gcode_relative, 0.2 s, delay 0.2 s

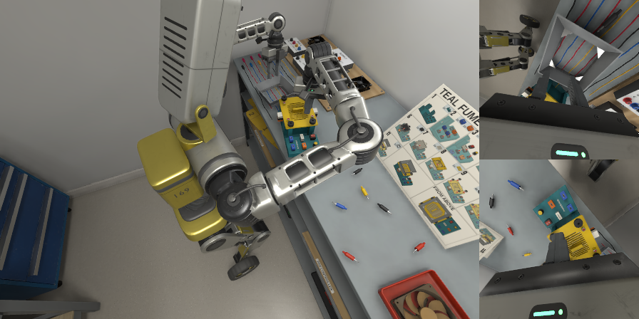R 437 11 1047, 0 0 -100, -71 70 0, 0. L 496 321 985, -17 -19 -97, 97 15 -20, 36. Base. Camera -1 -421 1640, 18 53 -83, 88 -47 -10

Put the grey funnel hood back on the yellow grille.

T2 G91 G1 X2.3 Y14.4 Z0.3 A-0.3 B2.2 C8.1 S36.1
